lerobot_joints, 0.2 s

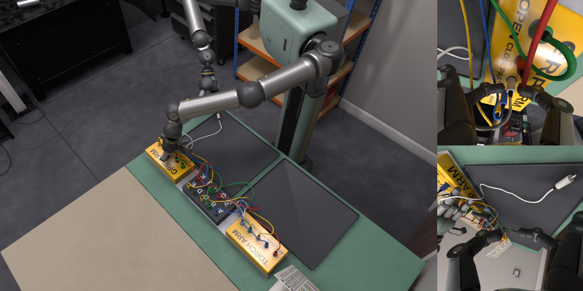R joints 92 47 -108 128 -33 -17 -36, 467 -8 135, 28 61 -74, -90 -11 -43, 23, tips 0 -21 128, 23 102 129, 0 20 130, -23 100 132. L joints 89 6 -110 37 -64 23 -22, 719 90 63, 8 -22 -97, 86 50 -5, 19, tips 0 20 128, 23 -94 136, 0 -16 129, -23 -93 137. Torso joints 807. Base. Camera 914 938 1271, -27 -52 -81, -88 47 -1
{"right_j1.pos": 91.5, "right_j2.pos": 46.7, "right_j3.pos": -108.3, "right_j4.pos": 127.8, "right_j5.pos": -32.7, "right_j6.pos": -16.8, "right_j7.pos": -35.8, "right_grip.pos": 18, "right_thumb_x.pos": 0.0, "right_thumb_y.pos": -21.3, "right_thumb_z.pos": 128.4, "right_index_x.pos": 23.0, "right_index_y.pos": 102.3, "right_index_z.pos": 129.5, "right_middle_x.pos": 0.0, "right_middle_y.pos": 19.6, "right_middle_z.pos": 130.5, "right_ring_x.pos": -23.0, "right_ring_y.pos": 100.0, "right_ring_z.pos": 131.5, "left_j1.pos": 88.6, "left_j2.pos": 6.3, "left_j3.pos": -110.4, "left_j4.pos": 37.5, "left_j5.pos": -64.2, "left_j6.pos": 23.1, "left_j7.pos": -22.4, "left_grip.pos": 15, "left_thumb_x.pos": 0.0, "left_thumb_y.pos": 20.3, "left_thumb_z.pos": 128.4, "left_index_x.pos": 23.0, "left_index_y.pos": -94.5, "left_index_z.pos": 136.1, "left_middle_x.pos": 0.0, "left_middle_y.pos": -16.2, "left_middle_z.pos": 129.3, "left_ring_x.pos": -23.0, "left_ring_y.pos": -93.1, "left_ring_z.pos": 136.6, "t1.pos": 807.3, "forward.pos": 0.0, "left.pos": 0.0, "turn_left.pos": 0.0}

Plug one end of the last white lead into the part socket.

{"right_j1.pos": 94.6, "right_j2.pos": 38.9, "right_j3.pos": -108.2, "right_j4.pos": 125.8, "right_j5.pos": -46.5, "right_j6.pos": -14.7, "right_j7.pos": -15.1, "right_grip.pos": 19, "right_thumb_x.pos": 0.0, "right_thumb_y.pos": -21.8, "right_thumb_z.pos": 129.2, "right_index_x.pos": 23.0, "right_index_y.pos": 102.4, "right_index_z.pos": 129.6, "right_middle_x.pos": 0.0, "right_middle_y.pos": 19.9, "right_middle_z.pos": 130.8, "right_ring_x.pos": -23.0, "right_ring_y.pos": 103.3, "right_ring_z.pos": 128.3, "left_j1.pos": 88.7, "left_j2.pos": 6.6, "left_j3.pos": -110.1, "left_j4.pos": 38.0, "left_j5.pos": -64.3, "left_j6.pos": 22.8, "left_j7.pos": -22.3, "left_grip.pos": 33, "left_thumb_x.pos": 0.0, "left_thumb_y.pos": 30.0, "left_thumb_z.pos": 130.1, "left_index_x.pos": 23.0, "left_index_y.pos": -99.5, "left_index_z.pos": 132.0, "left_middle_x.pos": 0.0, "left_middle_y.pos": -28.4, "left_middle_z.pos": 130.2, "left_ring_x.pos": -23.0, "left_ring_y.pos": -102.2, "left_ring_z.pos": 128.9, "t1.pos": 807.5, "forward.pos": 0.0, "left.pos": 0.0, "turn_left.pos": 0.0}
